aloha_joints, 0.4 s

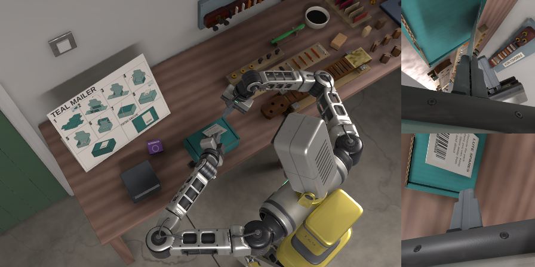R joints 79 36 -65 100 -94 85 -48, 480 -70 129, 16 39 -91, 92 28 28, 0. L joints 84 53 -92 129 -129 32 157, 432 21 125, 47 -73 -49, 64 -9 76, 0. Torso joints 332. Base. Camera -59 572 1638, 32 -30 -90, -68 -74 1
[1.461, 0.923, -1.598, 2.244, -2.258, 0.558, 2.736, 0.00, 1.376, 0.622, -1.139, 1.747, -1.633, 1.477, -0.834, 0.00, 0.332, 0.000, 0.000, 0.000]

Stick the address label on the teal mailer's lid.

[1.303, 0.937, -1.514, 2.274, -2.323, 0.592, 2.718, 0.00, 1.361, 0.523, -1.183, 1.710, -1.696, 1.439, -0.781, 0.00, 0.332, 0.000, 0.000, 0.000]
